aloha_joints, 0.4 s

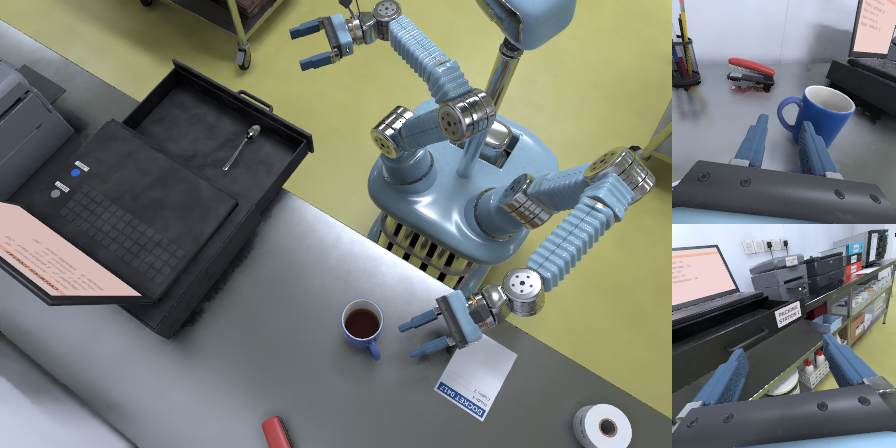R joints 103 -60 -17 135 79 74 88, 146 -446 80, 76 -64 -9, -65 -76 -2, 94. L joints -1 3 8 97 49 25 107, 603 134 77, 79 -57 -24, -59 -81 0, 40. Torso joints 247. Camera 804 149 1037, -31 -25 -92, -56 83 -4
[-0.022, 0.047, 0.140, 1.687, 0.849, 0.438, 1.867, 0.42, 1.799, -1.041, -0.297, 2.350, 1.387, 1.294, 1.531, 1.00, 0.247]

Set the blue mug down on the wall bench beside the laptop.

[-0.034, 0.083, 0.147, 1.677, 0.845, 0.387, 1.873, 0.27, 1.800, -1.041, -0.296, 2.350, 1.387, 1.294, 1.531, 1.00, 0.247]
